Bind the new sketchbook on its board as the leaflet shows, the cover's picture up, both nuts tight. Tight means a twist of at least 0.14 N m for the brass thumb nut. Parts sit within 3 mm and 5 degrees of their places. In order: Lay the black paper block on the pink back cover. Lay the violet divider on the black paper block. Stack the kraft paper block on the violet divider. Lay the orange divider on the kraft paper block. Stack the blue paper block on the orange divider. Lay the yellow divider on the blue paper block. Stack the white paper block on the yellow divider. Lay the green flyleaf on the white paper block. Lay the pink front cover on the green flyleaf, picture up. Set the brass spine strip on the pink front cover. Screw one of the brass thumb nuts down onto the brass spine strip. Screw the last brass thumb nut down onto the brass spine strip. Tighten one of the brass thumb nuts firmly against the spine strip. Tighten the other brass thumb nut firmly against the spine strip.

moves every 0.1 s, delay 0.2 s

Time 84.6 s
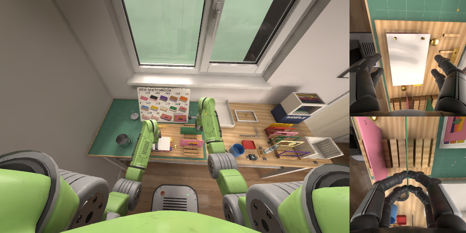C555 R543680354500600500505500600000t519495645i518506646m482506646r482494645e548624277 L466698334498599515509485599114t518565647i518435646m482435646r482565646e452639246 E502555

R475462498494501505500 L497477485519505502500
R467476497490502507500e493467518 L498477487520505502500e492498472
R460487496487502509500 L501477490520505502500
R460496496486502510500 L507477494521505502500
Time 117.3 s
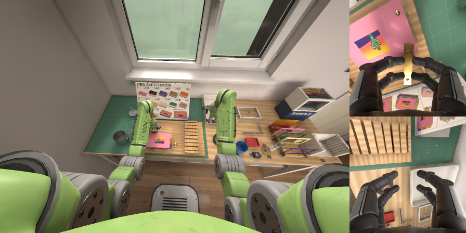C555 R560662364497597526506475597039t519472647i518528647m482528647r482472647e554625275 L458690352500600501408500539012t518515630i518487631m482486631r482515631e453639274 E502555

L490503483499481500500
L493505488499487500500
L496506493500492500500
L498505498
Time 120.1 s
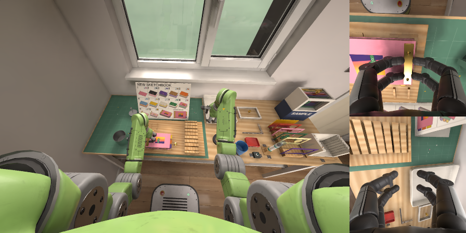C555 R560662364497597526506475597039t519472647i518528647m482528647r482472647e554625275 L453697337500600499400500505015t518517630i518486631m482485631r482516631e452643261 E502555

L500494499
L500487499
L500481499
L500480499
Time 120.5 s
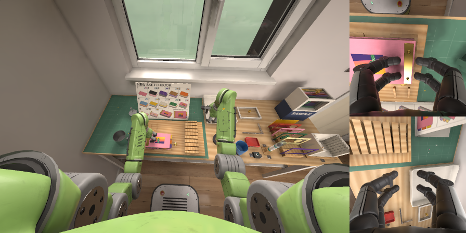C555 R560662364497597526506475597039t519472647i518528647m482528647r482472647e554625275 L453694337500600500400500505028t518522630i518478631m482479631r482522631e452643261 E502555

L500484500
L500491500
L500497499
hold
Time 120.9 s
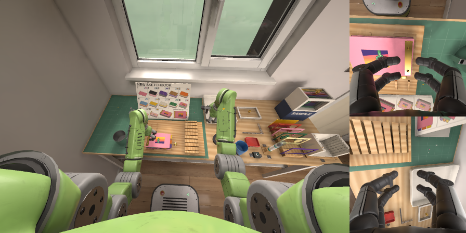C555 R560662364497597526506475597039t519472647i518528647m482528647r482472647e554625275 L453688337500600500400500504028t518522630i518478631m482478631r482522631e452641262 E502555

hold
Lt500502502i500498502m500498502r500502502
L500499499t500512511i500487511m500487511r500513511
Lt500528516i500469516m500468516r500531516
Lt500543513i500461513m500461513r500539513
Li500467505m500467505r500533505
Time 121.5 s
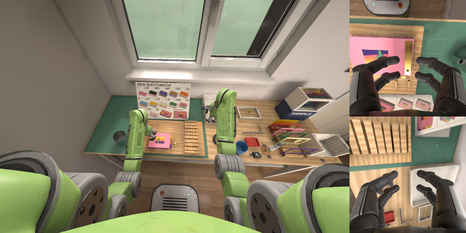C555 R560662364497597526506475597039t519472647i518528647m482528647r482472647e554625275 L453688337500600500400500505045t518530639i518469639m482470639r482531639e452641262 E502555

Lt500522499i500478499m500478499r500522499
hold
hold
Lm500498500
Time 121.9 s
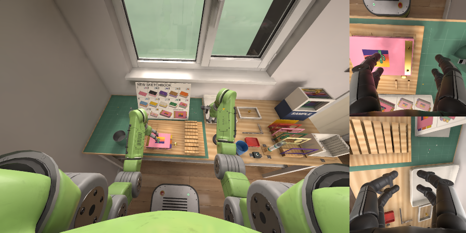C555 R560662364497597526506475597039t519472647i518528647m482528647r482472647e554625275 L453688337500600499400500505126t518572647i518429647m482429647r482571647e452641262 E502555

L502499499501502500500t500490500i500506500m500506500r500495500
L504498499501504500500t500487500i500512500m500512500r500489500
L510497498501508500500t500489500i500511500m500512500r500489500
L516496498501512500500t500493499i500511499m500511499r500490499
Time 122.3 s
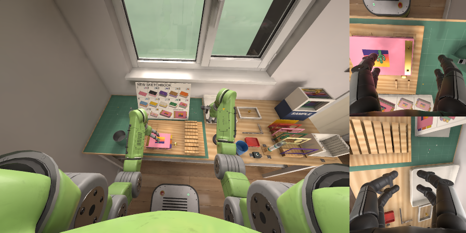C555 R560662364497597526506475597039t519472647i518528647m482528647r482472647e554625275 L453688337500600500400500505126t518571647i518429647m482428647r482572647e452641262 E502555

L522497497502517500500t500495500i500511500m500511500r500490500
L525498498502519500500t500495500i500511500m500512500r500489500
L526498497502520499500t500494500i500512500m500512500r500488500
L526498497502520499500t500493500i500512500m500512500r500489500
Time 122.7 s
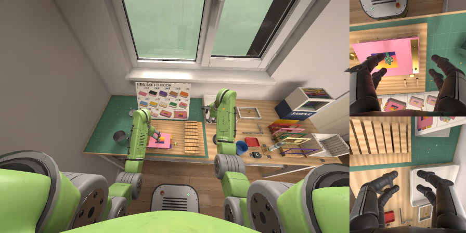C555 R560662364497597526506475597039t519472647i518528647m482528647r482472647e554625275 L459687337500600502402500521097t518558647i518444647m482444646r482557647e453641261 E502555

L525498497502520499500t500492500i500512500m500512500r500489500
L525498497501520499500t500492500i500512500m500512500r500488500
L525498496501520498500t500492500i500512500m500512500r500488500
L525498496501520498500t500491500i500512500m500512500r500488500
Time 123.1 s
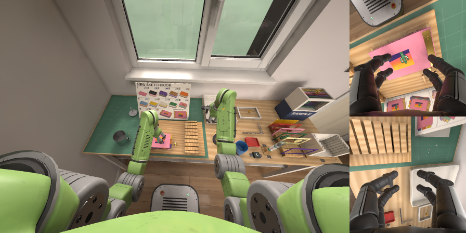C555 R560662364497597526506475597039t519472647i518528647m482528647r482472647e554625275 L471686336502600504414499551071t518548647i518461647m482461647r482542647e455641260 E502555

L525498496502520498500t500490500i500511500m500511500r500488500
L525498496502520498500t500488500i500505500m500505500r500494500
L524498495501520498500t500488500i500504500m500504500r500494500
L524498495501520498500t500495500r500498500
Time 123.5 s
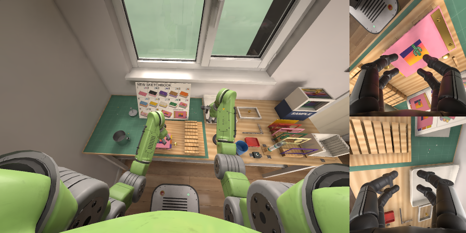C555 R560662364497597526506475597039t519472647i518528647m482528647r482472647e554625275 L482686335505600505432500573046t518536647i518474647m482475647r482527647e456641260 E502555

L524498496501520498500t500497499i500508498m500508498r500491498
L524498496501520498500t500497500i500501500m500501500r500499500
L524497496501520498500t500498500i500502500m500501500r500498500
L523497496501520498500t500494499i500505499m500505499r500495499
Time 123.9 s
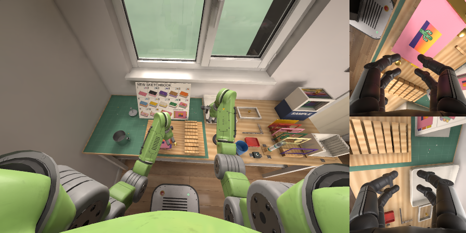C555 R560662364497597526506475597039t519472647i518528647m482528647r482472647e554625275 L492685333508600504456500590032t518527646i518480646m482480646r482521646e458640261 E502555

L523498496500520498500t500499500i500498500m500498500r500501500
L522498495500519498500t500499500r500503500
L518498496500515498500
L512499497501511498500
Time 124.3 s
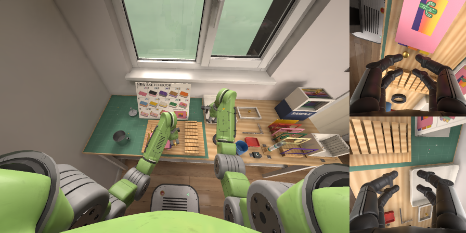C555 R560662364497597526506475597039t519472647i518528647m482528647r482472647e554625275 L502685332511599502483500598027t518523646i518480646m482480646r482520646e461639264 E502555

L506499498501507499500
L502499498500503499500
hold
hold
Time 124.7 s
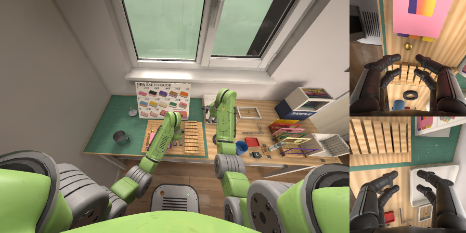C555 R560662364497597526506475597039t519472647i518528647m482528647r482472647e554625275 L506684331513599501496499600030t518524646i518478646m482478646r482523646e462639264 E502555

hold
hold
L499505499
L500512499
L500521500
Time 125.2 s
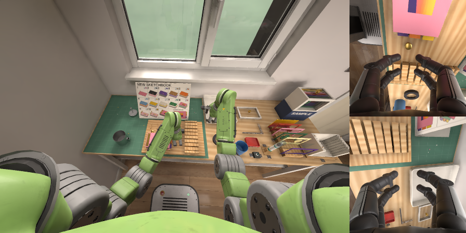C555 R560662364497597526506475597039t519472647i518528647m482528647r482472647e554625275 L506684331514599500497500600030t518524646i518477646m482478646r482523646e462639264 E502555

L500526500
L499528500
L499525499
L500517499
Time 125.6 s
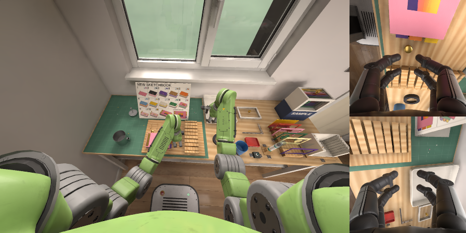C555 R560662364497597526506475597039t519472647i518528647m482528647r482472647e554625275 L506694331514599500497500600030t518524646i518477646m482478646r482523646e461641263 E502555

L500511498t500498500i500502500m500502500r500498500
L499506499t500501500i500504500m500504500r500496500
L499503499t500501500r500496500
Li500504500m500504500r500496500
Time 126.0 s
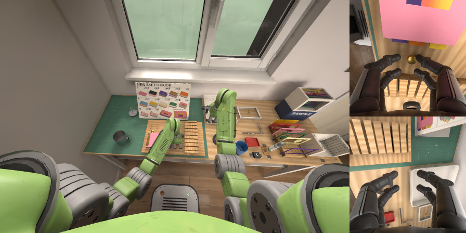C555 R560662364497597526506475597039t519472647i518528647m482528647r482472647e554625275 L506700331514599500497500600029t518523646i518478646m482478646r482523646e461642263 E502555

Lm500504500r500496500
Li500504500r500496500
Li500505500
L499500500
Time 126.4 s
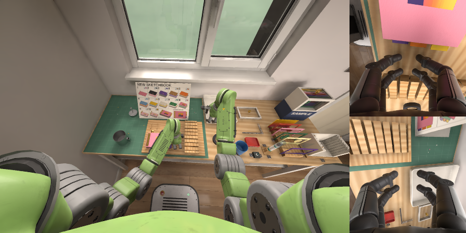C555 R560662364497597526506475597039t519472647i518528647m482528647r482472647e554625275 L506701331514599500497500600028t518524646i518480646m482483646r482517646e461642263 E502555

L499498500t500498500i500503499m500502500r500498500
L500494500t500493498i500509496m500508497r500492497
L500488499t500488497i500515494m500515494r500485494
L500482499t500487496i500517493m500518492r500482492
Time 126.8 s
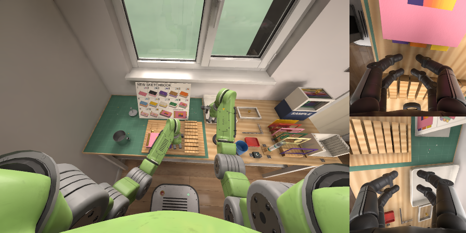C555 R560662364497597526506475597039t519472647i518528647m482528647r482472647e554625275 L506701331514599500497500600025t518524646i518482647m482485646r482515646e461642263 E502555

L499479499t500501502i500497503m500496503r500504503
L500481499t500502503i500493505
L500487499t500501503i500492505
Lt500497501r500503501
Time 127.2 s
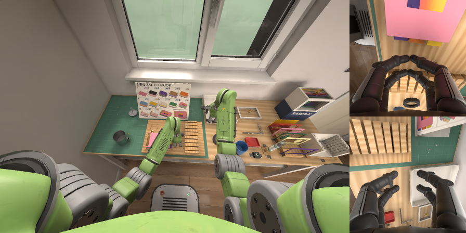C555 R560662364497597526506475597039t519472647i518528647m482528647r482472647e554625275 L506694331514599501497500600000t518512644i518496642m482493643r482506644e461641263 E502555

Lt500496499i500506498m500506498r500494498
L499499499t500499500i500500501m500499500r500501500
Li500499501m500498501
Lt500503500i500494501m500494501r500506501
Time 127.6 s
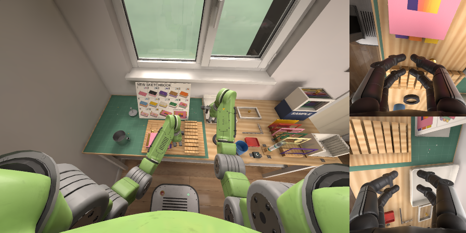C555 R560662364497597526506475597039t519472647i518528647m482528647r482472647e554625275 L506691331514599501497500600005t518512646i518491645m482491645r482509646e461640264 E502555

L500495500500498500500t500508500i500490500m500490501r500510501
L501491501500494500500t500510500i500489500m500489500r500511500
L501489505500485500500
L502490509500475500500
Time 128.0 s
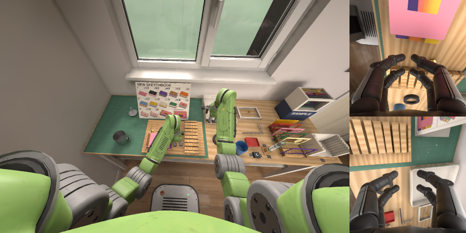C555 R560662364497597526506475597039t519472647i518528647m482528647r482472647e554625275 L506690331514599501495500600018t518517646i518483647m482483647r482517647e461640264 E502555

L502492513500465500500
L502496514500459500500
L502498515500456500500
L501498514501455500500
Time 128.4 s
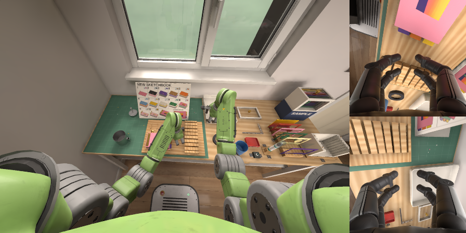C555 R560662364497597526506475597039t519472647i518528647m482528647r482472647e554625275 L507687335513599505464500593029t518523646i518478647m482477646r482523646e463640266 E502555

L500497514501455500500
L499498513500455500500
L499498512500454500500
L499498511501454500500
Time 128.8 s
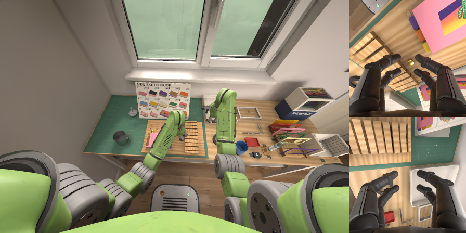C555 R560662364497597526506475597039t519472647i518528647m482528647r482472647e554625275 L508686342506599512412500547029t518523646i518477647m482477646r482523646e466639270 E502555

L499498510501455500500
L499498509500455500500
L499497508500455500500
L499497508501455500500
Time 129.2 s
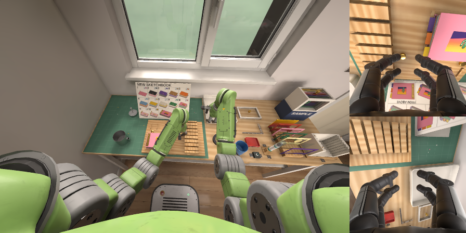C555 R560662364497597526506475597039t519472647i518528647m482528647r482472647e554625275 L507685347497599514401499485029t518523646i518477647m482477646r482523646e469638274 E502555

L500498507501455500500
L500498506501456499500
L501498504500459499500
L501497504500464500500
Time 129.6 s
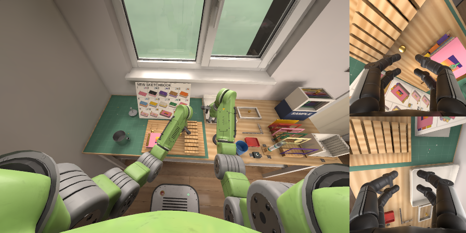C555 R560662364497597526506475597039t519472647i518528647m482528647r482472647e554625275 L507685350489599510430500429029t518523646i518477647m482477646r482523646e473635280 E502555

L501498502500476500500
L500498501501486500500
hold
L499499499
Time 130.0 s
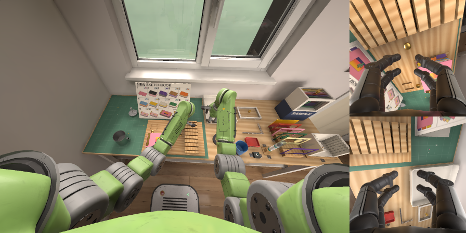C555 R560662364497597526506475597039t519472647i518528647m482528647r482472647e554625275 L507684352486599505466500406029t518523646i518477647m482477646r482523646e475633284 E502555

hold
hold
hold
L499505499
L499511499
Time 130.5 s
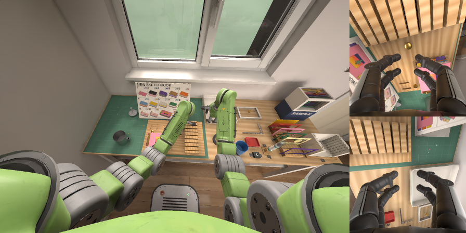C555 R560662364497597526506475597039t519472647i518528647m482528647r482472647e554625275 L507684352486599505469500405029t518523646i518477647m482477646r482523646e475633284 E502555

L499520498
L499526498
L499529498
L499525499
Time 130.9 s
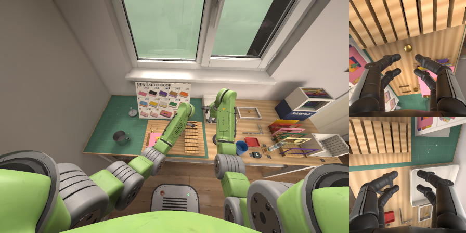C555 R560662364497597526506475597039t519472647i518528647m482528647r482472647e554625275 L507692352486599505469500405030t518523646i518477647m482477646r482523646e475634283 E502555

L499518499
L499511499t500497500i500503500m500502500r500498500
L499506499t500495500i500505500m500504500r500496500
Li500505500m500504500
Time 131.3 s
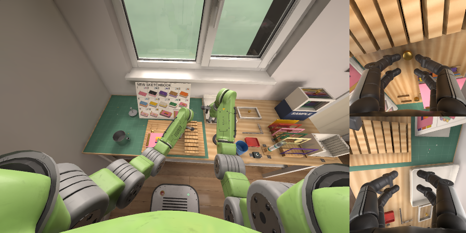C555 R560662364497597526506475597039t519472647i518528647m482528647r482472647e554625275 L507700351486599504469500405029t518523646i518477647m482477646r482523646e475634283 E502555

Lt500495500i500505500m500504500r500496500
L499501498i500505500m500504500r500496500
Lt500499500i500503499m500501500r500499500
L499501498499500500500t500495498i500510497m500507498r500493498
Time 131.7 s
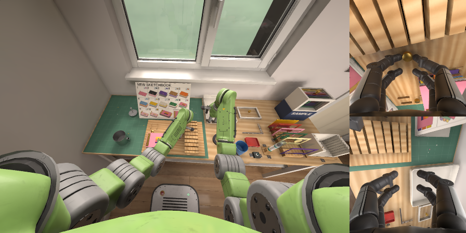C555 R560662364497597526506475597039t519472647i518528647m482528647r482472647e554625275 L507701352487599505469501405020t518517647i518481647m482482646r482518646e475635283 E502555

L499500498t500490495i500517493m500514494r500487494
L499498498t500487494i500521491m500517492r500483492
L499494498m500511495r500489495
L499488499t500487495i500520492m500507497r500492497
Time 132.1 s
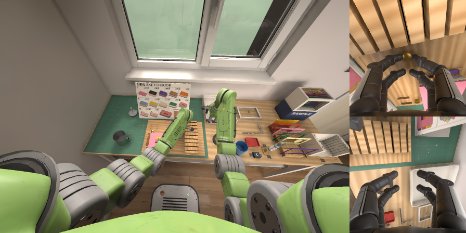C555 R560662364497597526506475597039t519472647i518528647m482528647r482472647e554625275 L507701352487599504469500405017t518516646i518483646m482492643r482508642e475634283 E502555

L499482499r500493498
L499478500
L499481499
L500486499
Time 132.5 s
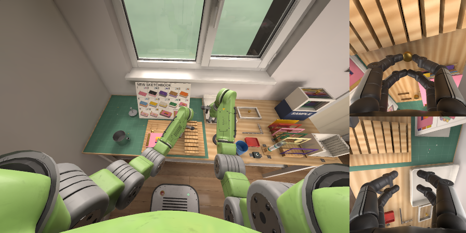C555 R560662364497597526506475597039t519472647i518528647m482528647r482472647e554625275 L507695351487599505469500405016t518515646i518483646m482494642r482506642e475634283 E502555

Lt500488496i500517494m500505499r500496499
L500497500t500492498i500511497m500499501r500502501
L499499499t500494498i500509497m500497501r500503501
Lm500498501
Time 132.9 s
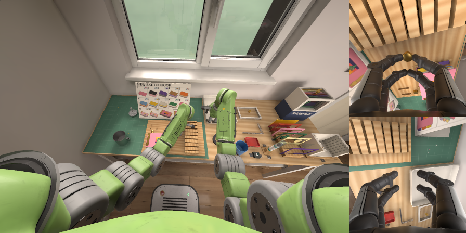C555 R560662364497597526506475597039t519472647i518528647m482528647r482472647e554625275 L507691352487599504469500405017t518515646i518483647m482493643r482506643e475634283 E502555

hold
L497495498500499500500
L493491497500498500500
L484489493500495500500
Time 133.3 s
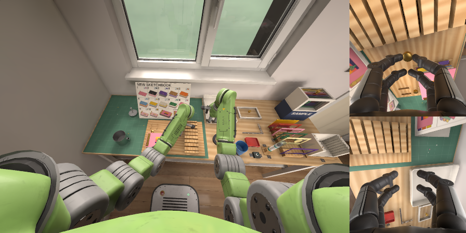C555 R560662364497597526506475597039t519472647i518528647m482528647r482472647e554625275 L507690351486599504469500405017t518516647i518483647m482491644r482509643e475634283 E502555

L473489489500492500500
L462493484500489500500t500493497i500511496m500501499
L456496482500487500500t500491497i500513496m500503499r500497499
L453499480500486501500t500490496i500515495m500505498r500495498
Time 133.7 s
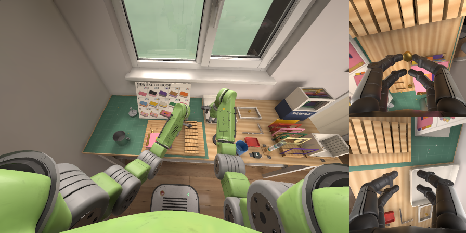C555 R560662364497597526506475597039t519472647i518528647m482528647r482472647e554625275 L497687347487599503479500402017t518516646i518483647m482491644r482509643e469637278 E502555

L453499480500485501500t500488496i500517494m500506498r500494498
L454499481499485501500t500487495i500519493m500507497r500493497
L454499481499485501500t500486494i500520491m500508496r500492496
L454499481499486501500
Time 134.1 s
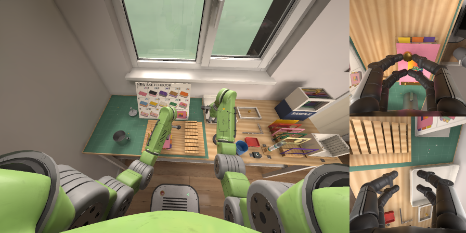C555 R560662364497597526506475597039t519472647i518528647m482528647r482472647e554625275 L479686340486599501499501400017t518515647i518483647m482494643r482506643e461641269 E502555

L453500480500486500500
L453499480500486500500i500520492
L454500480499485501500
L457500482499486501500
